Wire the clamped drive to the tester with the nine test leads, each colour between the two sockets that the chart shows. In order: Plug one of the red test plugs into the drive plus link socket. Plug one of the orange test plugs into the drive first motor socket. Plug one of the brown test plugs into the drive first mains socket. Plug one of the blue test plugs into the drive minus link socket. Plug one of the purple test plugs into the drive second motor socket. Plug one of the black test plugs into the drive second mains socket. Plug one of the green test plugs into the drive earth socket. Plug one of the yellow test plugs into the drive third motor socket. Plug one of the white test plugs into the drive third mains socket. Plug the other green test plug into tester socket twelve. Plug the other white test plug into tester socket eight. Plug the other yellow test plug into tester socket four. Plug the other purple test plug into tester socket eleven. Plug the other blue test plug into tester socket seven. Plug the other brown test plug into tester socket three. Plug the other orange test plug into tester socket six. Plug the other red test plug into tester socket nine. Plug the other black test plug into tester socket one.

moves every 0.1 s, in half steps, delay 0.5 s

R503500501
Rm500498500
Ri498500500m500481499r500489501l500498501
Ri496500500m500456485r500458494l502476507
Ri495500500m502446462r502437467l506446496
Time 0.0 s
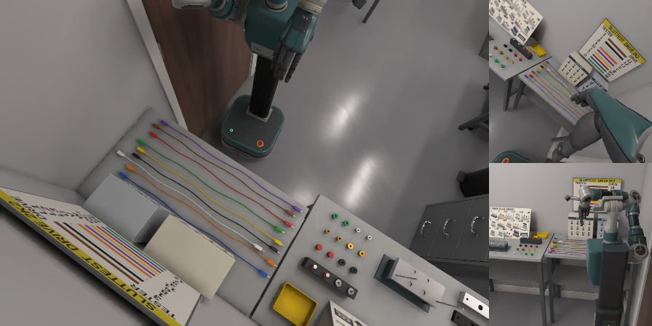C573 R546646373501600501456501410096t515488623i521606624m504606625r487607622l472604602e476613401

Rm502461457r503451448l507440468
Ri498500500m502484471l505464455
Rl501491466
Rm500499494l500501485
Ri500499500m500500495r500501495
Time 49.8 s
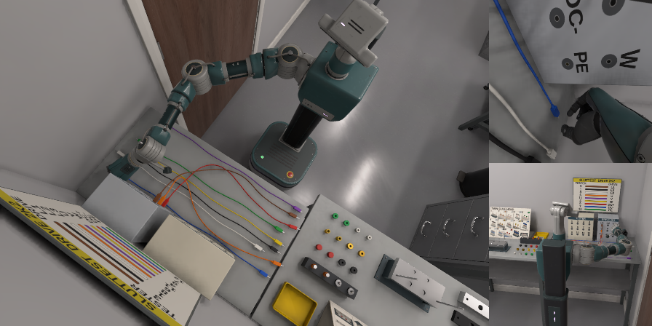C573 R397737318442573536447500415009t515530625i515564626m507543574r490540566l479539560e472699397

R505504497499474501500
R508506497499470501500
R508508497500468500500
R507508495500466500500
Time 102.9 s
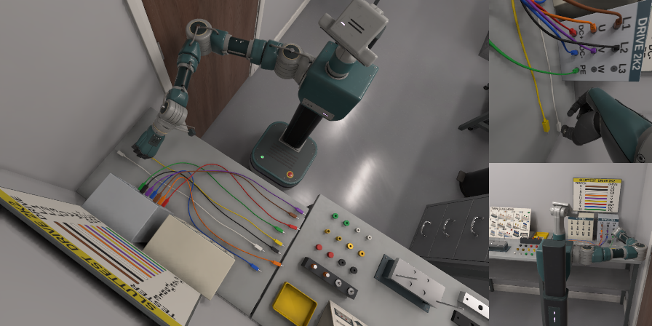C573 R417730337435573518473500404010t515529625i515564625m506544574r490540566l478540559e473689431

R503500500
hold
hold
R500506500
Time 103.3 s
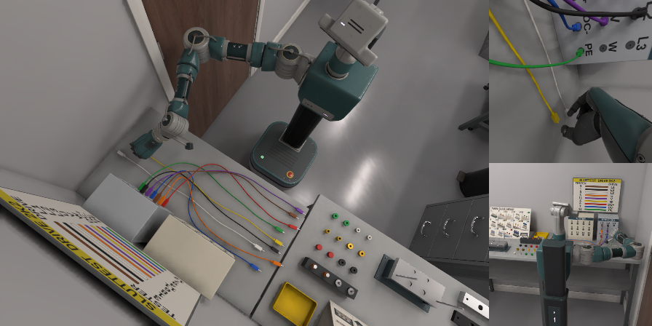C573 R414736340442573536447500415010t515529625i515564625m506544574r490540566l478540559e472691424

R497514497
R494522497500498500500
R494526497
R496526499499498501500
R500522500
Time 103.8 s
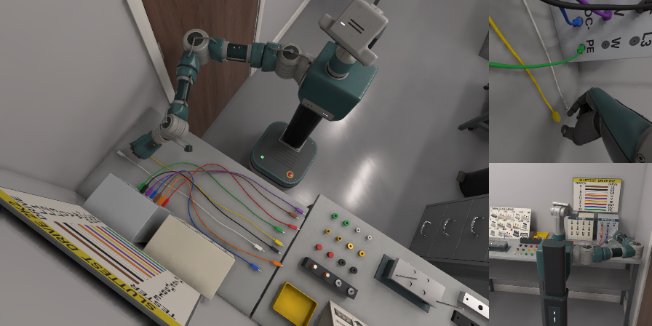C573 R414737340443573538445500417010t515529625i515564625m506544574r490540566l478540559e472691423

R503514500
R503508500
hold
hold
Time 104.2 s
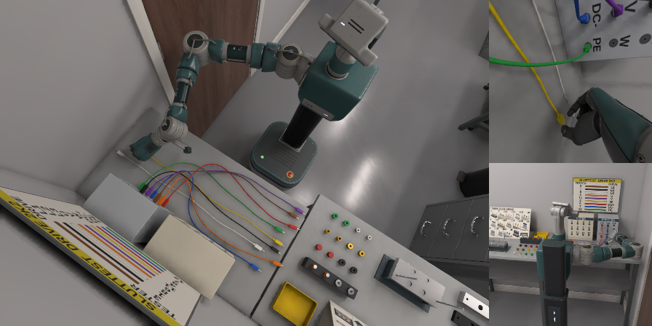C573 R412741339443573537446500416010t515529625i515564625m506544574r490540566l478540559e472693422

R503500500t501504500i500498500
Rt502506500i501496500
Ri501495500
Rt501506500i500495500
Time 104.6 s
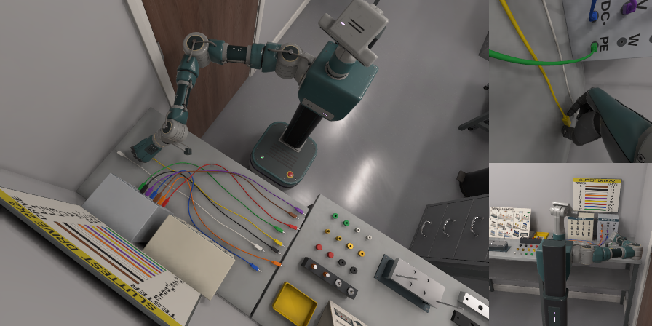C573 R412745339442573537446499416010t514529625i515564625m506544574r490540566l478540559e472694422

R504500501t501506500i501494500
Rt501506500i501494500
Rt501506498i501492498
R503500503t502516493i503482492m500500497r500500497l501500498
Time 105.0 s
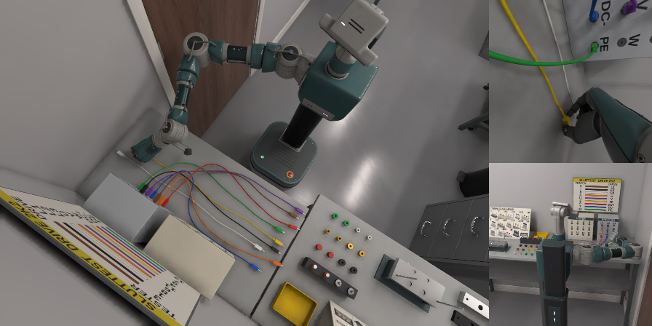C573 R412745339442573537446499416006t514533625i515563626m506544574r490540566l478540559e472694422

R503492503t503526488i505473487
R504482501501496499500t504528487i505473486m500500497r500500497l501500497
R507462495500488500500t503525489i504477489m500500497r500500497
R509448490500480500500t503516494i502485494m500500497r500500497l500500498
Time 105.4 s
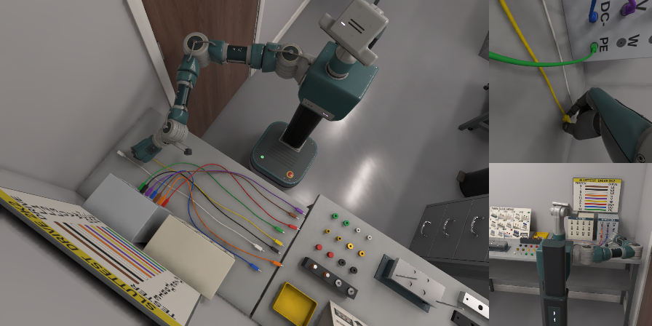C573 R412744339442573536446499416001t514536625i515560627m506544574r490540566l478540559e472694422

R515442484500466500500t504512496i500488496m500500497r500500497l500500498e503478524
R519444479500454500500m500500497r500500497l500500498
R519446479500450500500t505513496i501486495m500500497l500501498
R521452476500448500500t504516494i503483493m500500497r500501497l500501498
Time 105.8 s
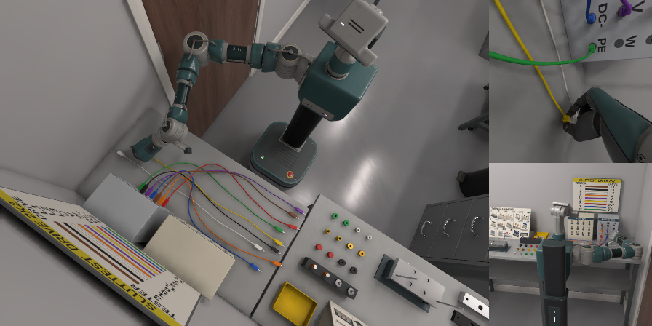C573 R412742339442573536448500415000t514537624i517558625m507544571r490540563l479540557e472693423

R523454475500446500500t503519493i503480492m500500497l500501498
R523454475500446500500t503522491i504478490l500501498
R527458473499446499500t503525489i504476489m500501498r499501499
R528460472499446499500t504527488i505474487l500501499
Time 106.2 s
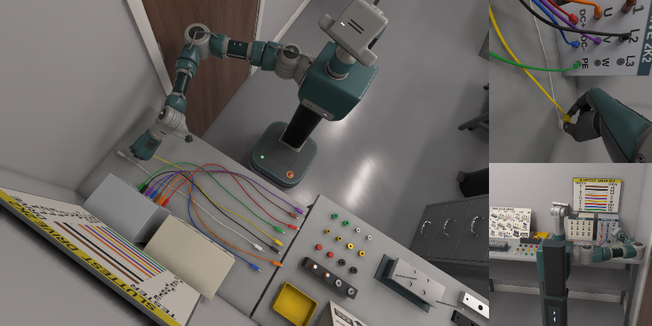C573 R415731334434573519473501404000t514537624i516559626m507544567r490540559l479540554e473689428

R525464472500446500500i503473487r499502499
R525468469500446500500
R522478466500444500500t507526488i504474487
R518488465500444500500e489502455
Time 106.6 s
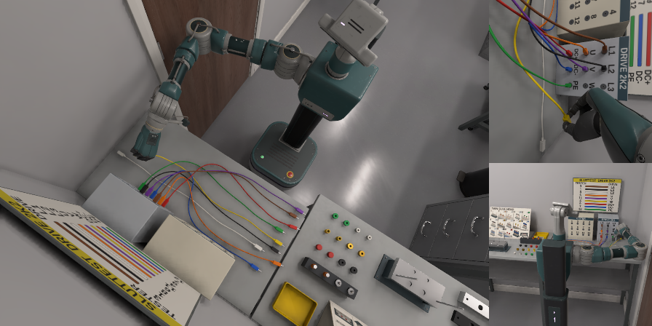C573 R419721328433573492512501401000t515537624i517558625m507544564r490541557l478541551e474687432

R511500461499446501500e488506441
R503508457499450501500e489508426
R498516460500460500500
R495518466500472500500t506523490i504477489
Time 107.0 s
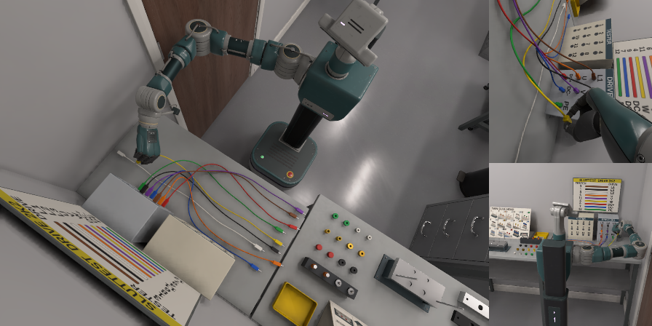C573 R424714320441574467550500413000t513537624i516558625m507545563r490543556l478542551e473687430

R496514478500486500500t504515495i502485494
R498506487499494501500t504512496i502488496
R501502496i502488496
Rt502512496
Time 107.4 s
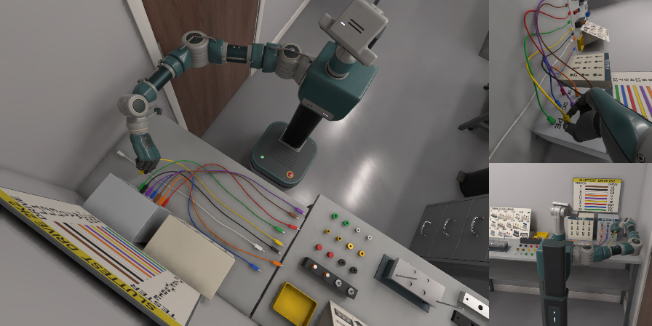C573 R426715311458574447578500438000t514537624i516558625m507545563r490543556l478542551e471688418

hold
hold
hold
hold
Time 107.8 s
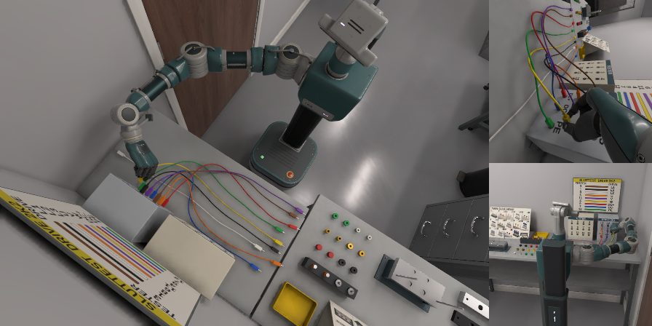C573 R425718306464574443584500446000t516537624i516559625m507545563r490543556l478542551e470689408

R499496499
R496494496
R495494490503500500500
R494494489t500512496
R497496489
R495498490
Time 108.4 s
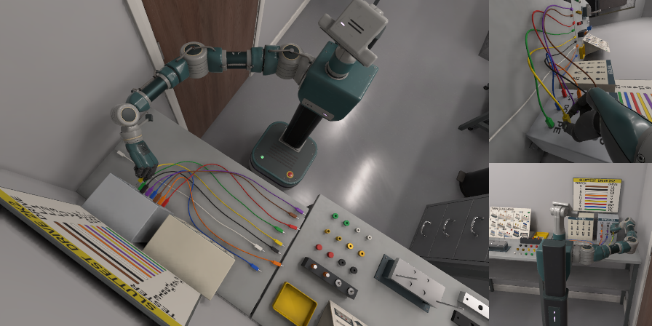C573 R425718306463573443584500446000t516537624i516559625m507545563r490543556l478542551e470689408

R495498493
R497498495t501513496i503486495
Rt501516494i503483493
Rt501519493i503480492
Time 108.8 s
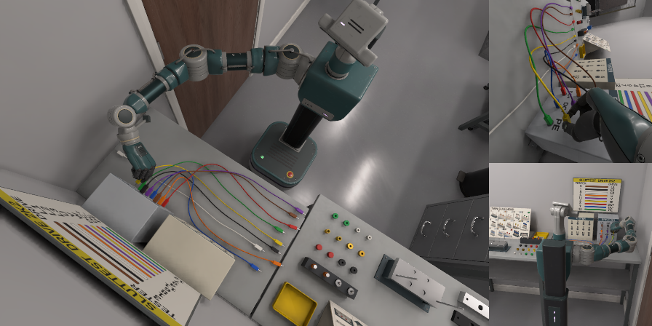C573 R423718304464574444584500446000t516537624i516559625m507545563r490543556l478542551e471689403

Rt502522491i503478490
Rt502524490i503476489
Rt503529487i505472486
R501498499t503530486i505470485
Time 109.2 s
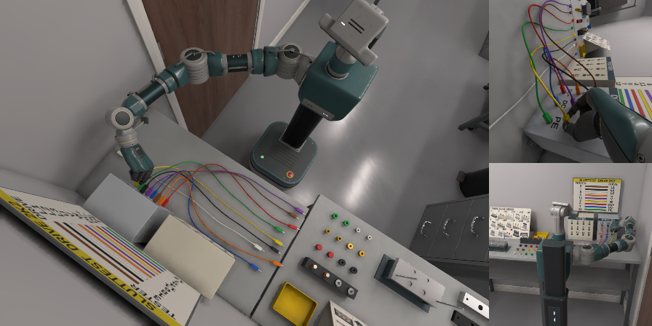C573 R422718303464574444584500446000t516537624i516559625m507545563r490543556l478542551e471688400

R501498496t504530486
R500498492
R497498489
R495498488
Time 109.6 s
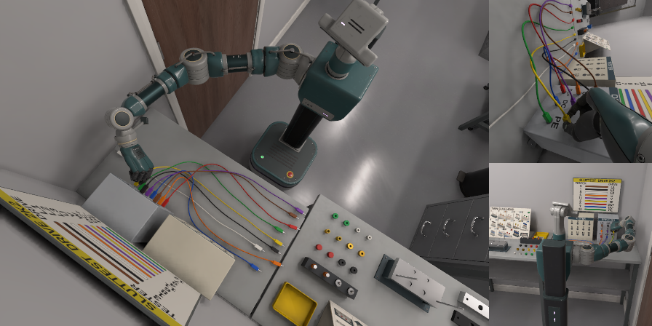C573 R422718303464574444584500446000t515537624i517558625m507545563r490543556l478542551e471688400

R494498486
R492500485499502501500
R494500486
R494498489
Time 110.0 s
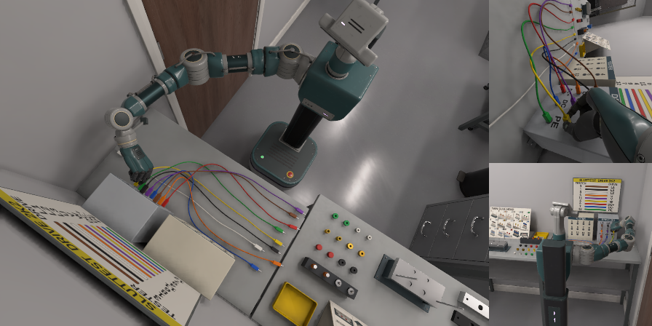C573 R421718302464575444584500446000t515537624i516558625m507545563r490543556l478542551e471688399

R492498488
hold
R495500490
R498500496
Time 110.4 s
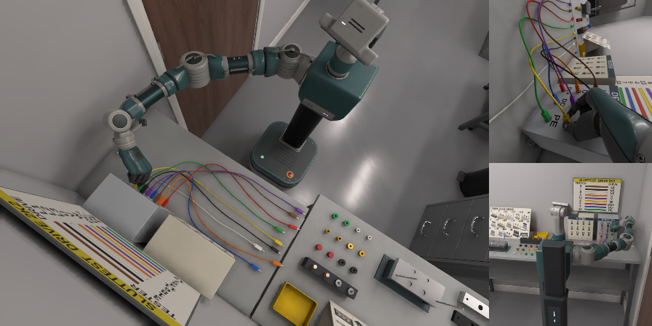C573 R421718301464575444584500446000t517538624i517558625m507545563r490543556l478542551e471688396

R503500500
R506500505
R507500507
R509500505
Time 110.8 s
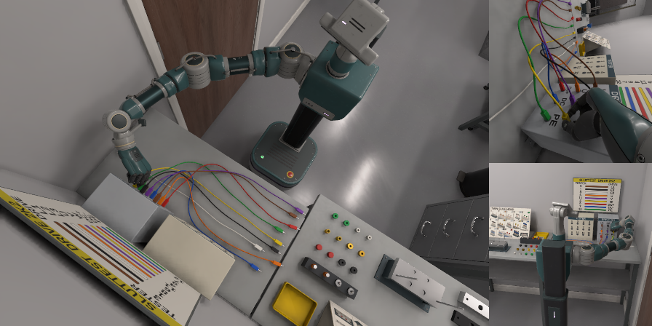C573 R420718301464575444584500446000t518538624i517559625m507545563r490543556l478542551e472688395

R507498504
hold
Rt504530485
Rt503523490i504476489
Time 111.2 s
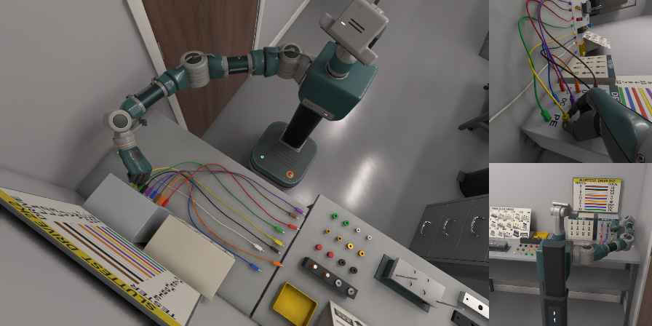C573 R420718301463574444584501446000t517538624i516559625m507545563r490543556l478542551e471688397

Rt501508497i501492497
Rt500499500i499500500
Rt500499500i499501500
Rt500499500i500501500
Rt500498500i500502500
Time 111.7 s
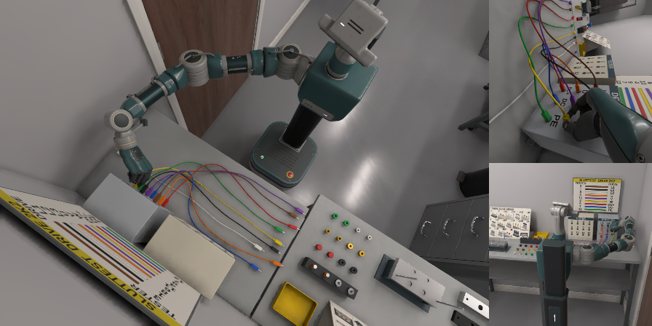C573 R421718301463574444584500446000t516538624i516559625m507545563r490543556l478542551e471689399

Rt500495500i500504500m500500502r500499501l500499501
Rt500495500r500499502
Ri499501499m500499507r500498506l500499504
Rt499498500m500497506r500499504l501497505
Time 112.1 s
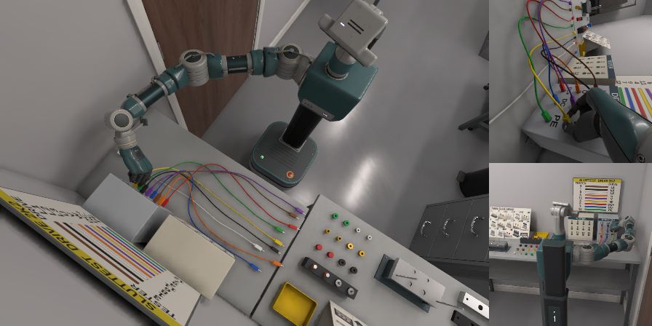C573 R421718301463574444584500446003t516535624i515561626m507545563r490543556l478542551e471689399

Rm500499506l501498505
R506492505m499500505r500500502l501499504
R508484510500502500500
R510472522500508500500r500500502e496488534
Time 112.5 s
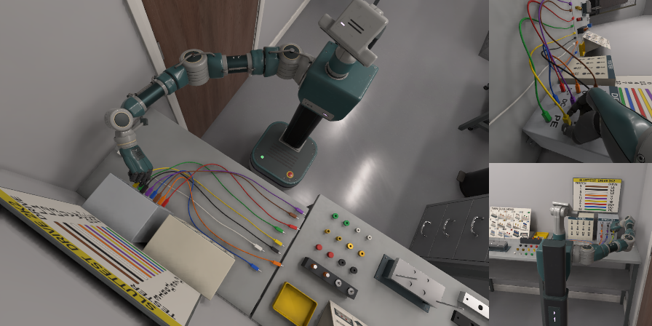C573 R421718302463574444584500446009t516531624i516564626m507545564r490542557l478541551e471689399

R515468535500518500500r500500502l500500501e498486560
R511472548500532500500r500500502e499490579
R502484555500542500500r500500502e503494583
R487498553500548500500e507494573
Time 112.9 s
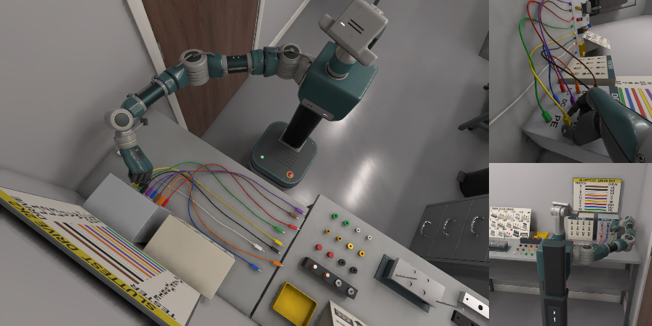C573 R421718302463574444584500446009t515530624i515564625m507543572r490541562l478539557e471689400

R476510545499552499500
R465518539499554499500
R458522538500554500500
R455524535499554501500
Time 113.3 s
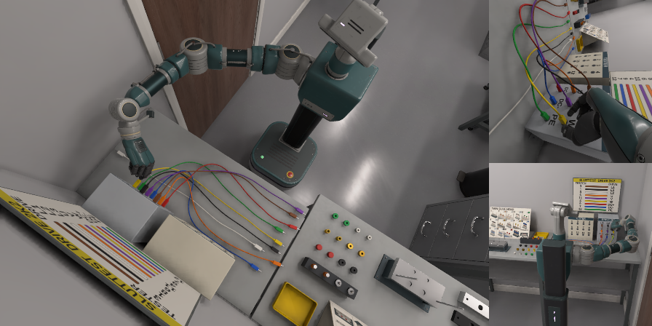C573 R422712309456574450576501435009t515530624i515564625m506543573r490541564l478539559e470686412

R456530533499554501500
R458536529500554500500
R460540526500554500500
R462546522500554500500
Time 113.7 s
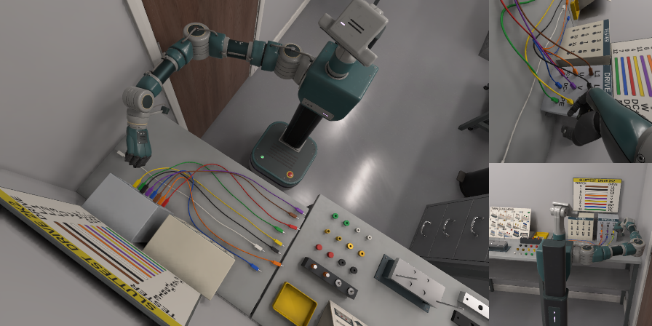C573 R416714320440574469546500411009t515529624i515564625m506543573r490541565l478539559e472685425

R466550520500554500500
R470552519501552501500e492508461
R474550514500548503500e495506458
R481538510499536501500e497512462
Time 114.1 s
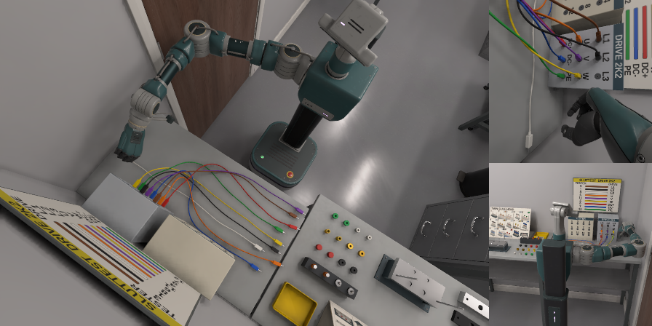C573 R406720328433574495508500400009t515529624i515564625m506543573r490541565l478539559e472686427

R490526508500524500500e497510473
R497512506
hold
hold
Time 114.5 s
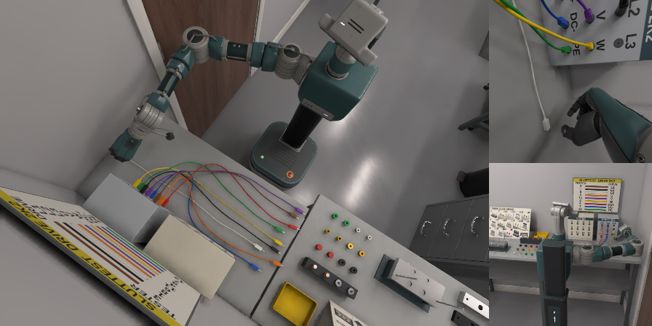C573 R398731334435573521470500405009t515529624i515564625m506543573r490541565l478539559e471687421

hold
R499506499500506500500
R496514499500510500500
R493522499500512500500
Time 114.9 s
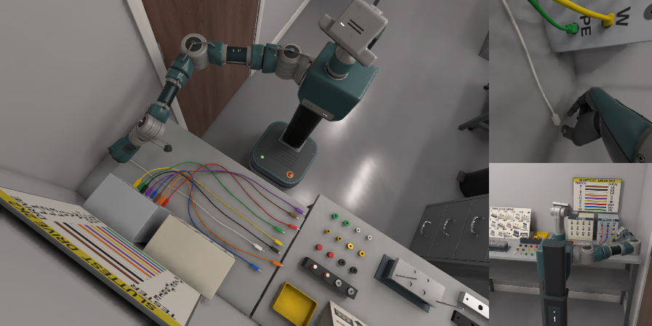C573 R395737336440573532452500412009t515529624i515564625m506543573r490541565l478539559e471689416

R493526502500514500500
R497526500500510500500
R500522500
R501514501
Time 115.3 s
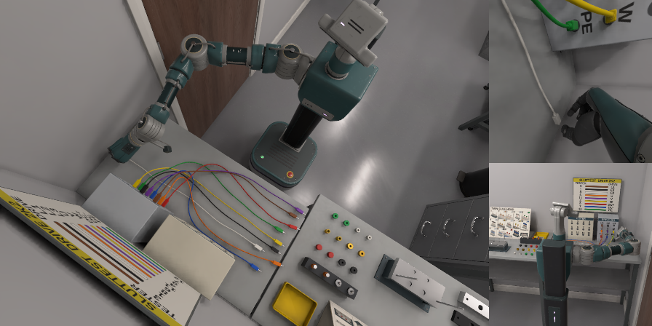C573 R394738336441573534450499413009t515529624i515564625m506543573r490541565l478539559e471689415

R503506500
R504504501
Rt502505499i501495499
Rt503513497i502488497m500500498r500500498l501501498
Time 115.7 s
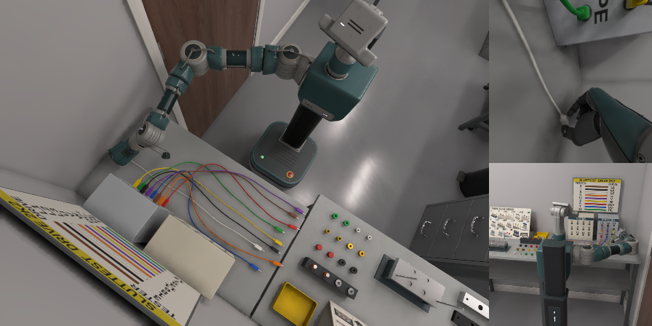C573 R393744336444573538443500418009t515529624i515564625m506543573r490541565l478539559e470691411

Rt503520494i503481494m500500497r500500497
Rt503519493i503482493m500500497l501501497
R504500501t503521491i504478490m500500497r500500497
R504498501m500500497r500500497l500500498
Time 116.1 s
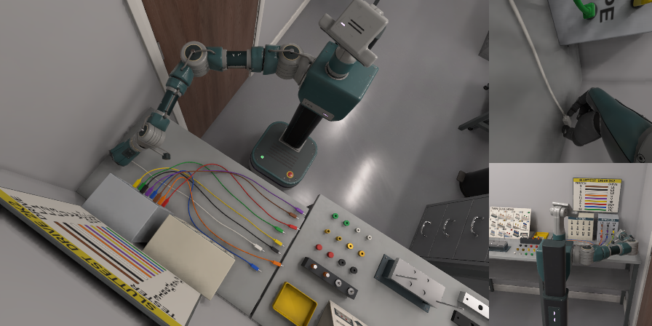C573 R393745336443573538444499417009t514530624i515564625m506543574r490541565l478539559e470692410

Ri504477490m500500497l500500498
R506502500501500499500m500500497r500501497l500500498
Rt505520492m500500497l500501498
Rt505519493i504480492m500500497r500501497l500501498
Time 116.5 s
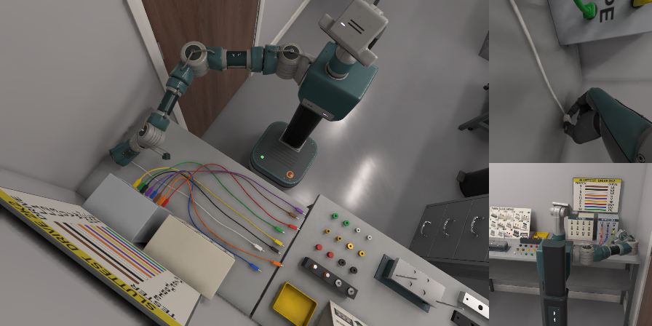C573 R393745336443573538444499417000t515537622i516559624m506543570r490541563l479540556e470692410

Rt504522491i504478490l500501498
R504498501t503519492i503480491m500501498r500501498l500501498
R504496501t504521491i501477489
R504482501500498500500m500501499r500501499
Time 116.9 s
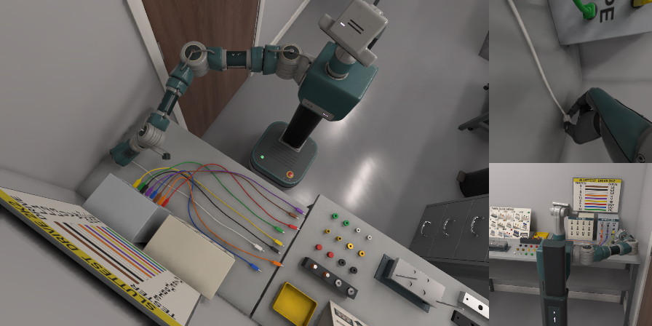C573 R393745336444573538443500418000t514537622i516558624m506543566r490541559l478540554e470692410

R510456498500490500500t504514495i502484494m500501499
R519438493500478500500t503507498i501492497
R529428489500464500500t503507498
R536426487499454501500t503509497i502490497
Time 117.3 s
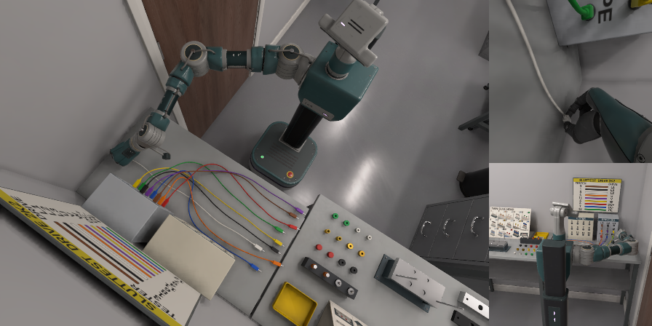C573 R393744336444573538443500418000t514537623i517558624m506544563r490542556l478542551e470692410

R540428485499448501500t502510497
R543432482500444500500t501513496i502488496
R547434480501444499500t501515494i502485494e507480531
R550438480500444500500t502518493i503482492
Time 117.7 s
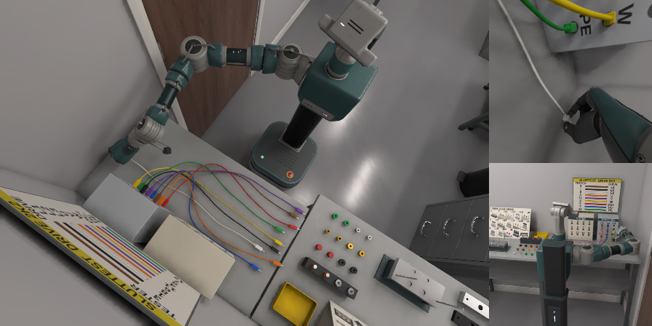C573 R395735334440573532453500412001t515536623i516559624m506545562r490543556l478542551e470689414

R553442480500444500500t503520492i504480491
R556444480500444500500t503522490i504478489
R555448477500444500500i500478489
R555452477501444499500t506523491i499477489
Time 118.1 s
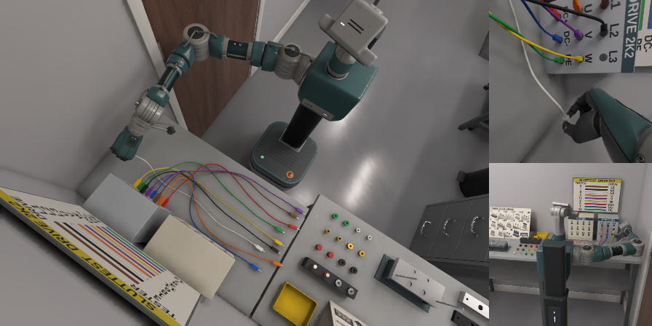C573 R403720330432573507490500400000t516536623i516559625m506545562r490543556l478542551e472686424

R551460473501444499500t508523490i503477489
R545468468500444500500
R533486460500446500500
R519500455501450499500e492496425
